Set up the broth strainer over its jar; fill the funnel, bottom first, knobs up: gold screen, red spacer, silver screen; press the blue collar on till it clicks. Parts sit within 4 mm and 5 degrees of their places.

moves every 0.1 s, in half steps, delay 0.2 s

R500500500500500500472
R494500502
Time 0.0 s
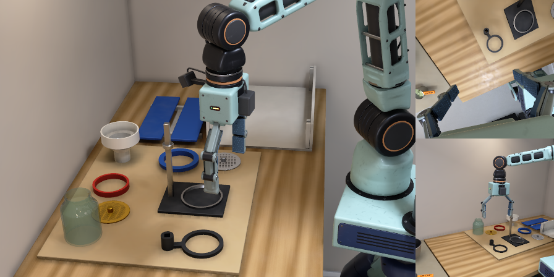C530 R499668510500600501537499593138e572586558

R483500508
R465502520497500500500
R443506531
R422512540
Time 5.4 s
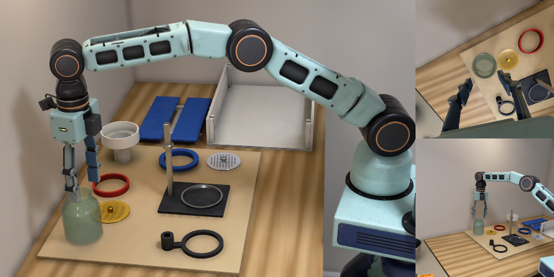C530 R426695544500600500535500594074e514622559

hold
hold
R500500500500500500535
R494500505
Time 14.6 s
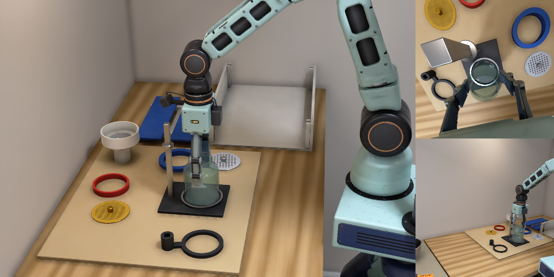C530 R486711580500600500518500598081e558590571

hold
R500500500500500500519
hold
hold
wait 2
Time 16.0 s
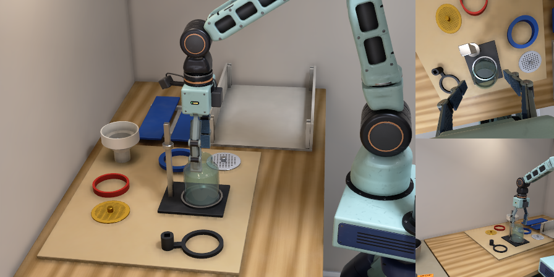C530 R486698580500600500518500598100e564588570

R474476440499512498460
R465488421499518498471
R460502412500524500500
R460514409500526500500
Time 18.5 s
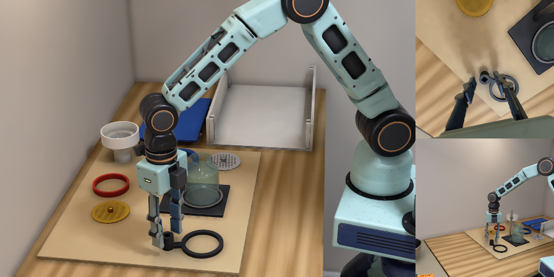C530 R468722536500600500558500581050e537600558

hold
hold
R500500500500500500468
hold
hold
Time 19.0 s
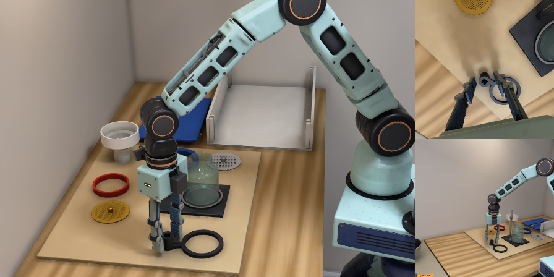C530 R468724536500600500558500581050e536601557

hold
hold
hold
hold
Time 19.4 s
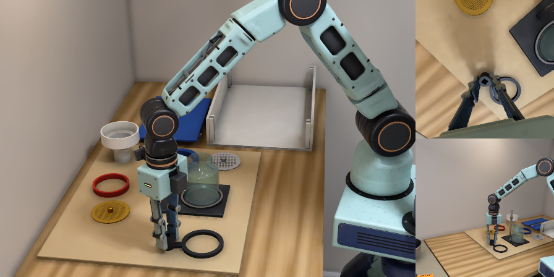C530 R468724536500600500558500581027e536601557

hold
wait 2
R500488500
R500474500
R501450502
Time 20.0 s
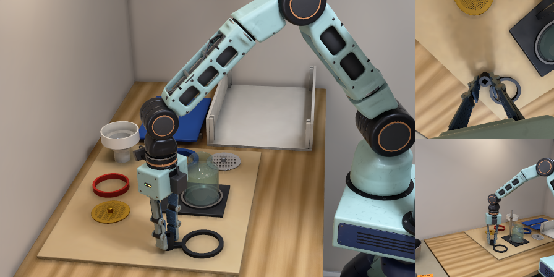C530 R468724536500600500558500581027e536601557

R501428504500502500500
R501412514500504500500
R500404526502506499500
R499402538502508499500
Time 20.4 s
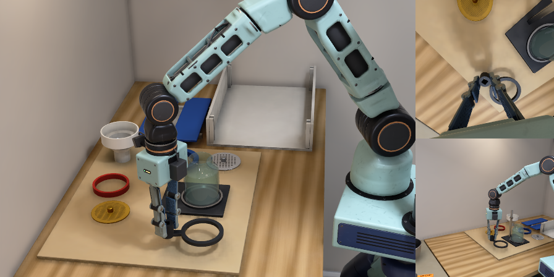C530 R468714536500600500559500581027e541598558

R499406548499508498500
R500412558499508498500
R497416565500508500500
R496422571500510500500
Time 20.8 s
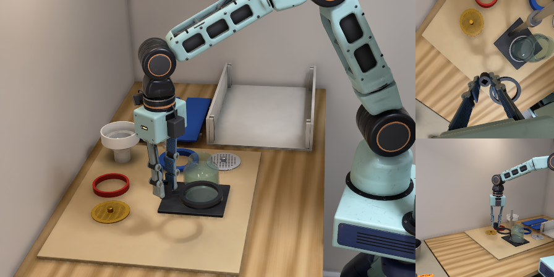C530 R468693544500600500563500578027e549593561

R499430577502510499500
R498438582502508499500
R497442588500508500500
R497454591500508500500
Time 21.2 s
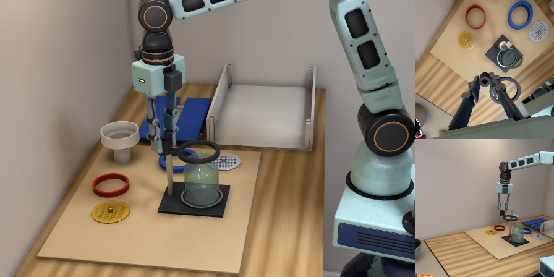C530 R467675560500600500568500573027e554591565

R499468587502506499500
R498492572502506499500
R497510555
R499518531
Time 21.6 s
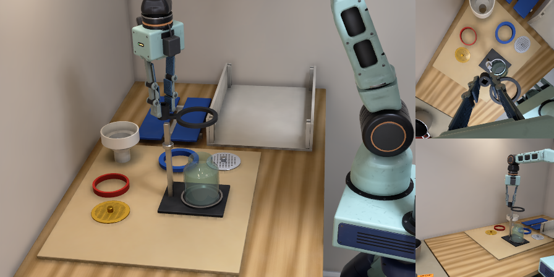C530 R466665579500600500572500569027e554591569

R500518513
hold
hold
hold
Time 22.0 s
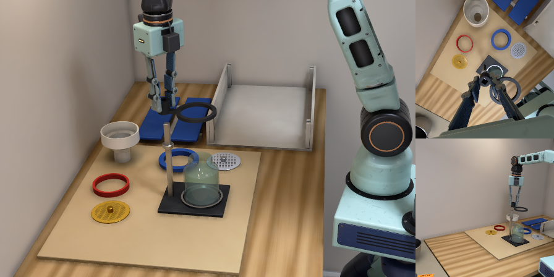C530 R466668587500600500574500568027e553592571

R500500497
R501504494500502500500
R502506493
R502504493
R503504490
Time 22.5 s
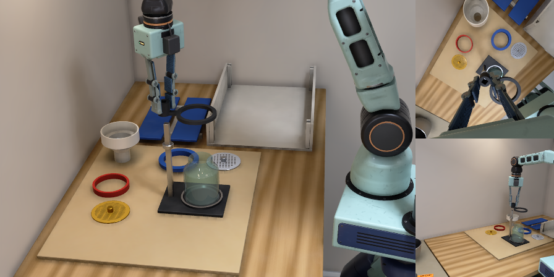C530 R466669587500600500574500567027e553592571

R503504490
R503504490
R503504490
R503506490
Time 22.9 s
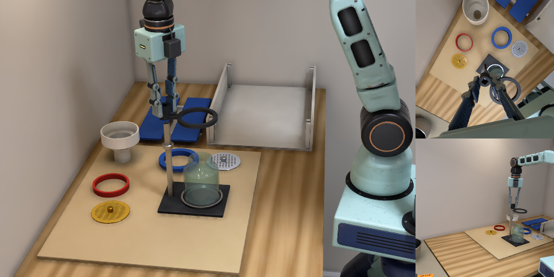C530 R467670585500600500574500567027e554591571

R502506493
R503508498500502500500
R502510499
R500510500
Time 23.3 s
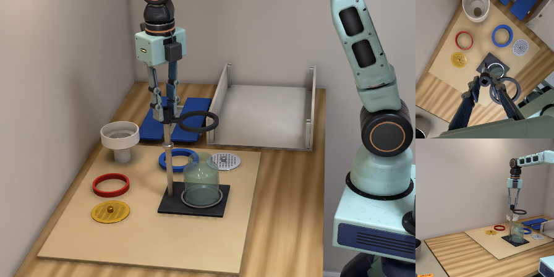C530 R467671583500600500574500567027e554591570

R500510500
R500512500
R500512500
R500510500
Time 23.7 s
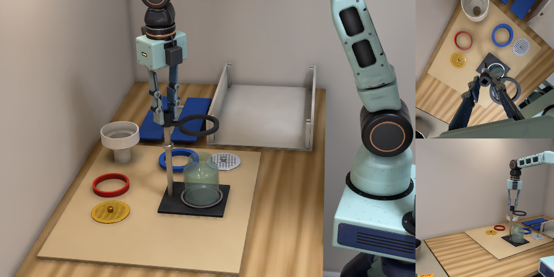C530 R467674583500600501575500567027e554591570

R500510500
R500510500
R500510500
R500510500
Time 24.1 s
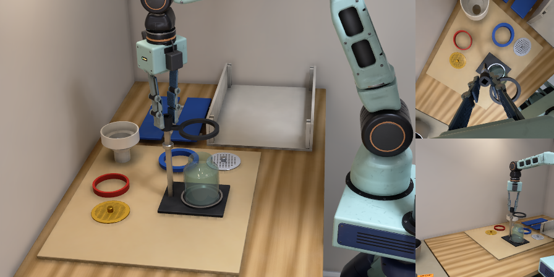C530 R467676583500600500575500567027e554591570

R500512500
R500512500
R500510500
R500510500
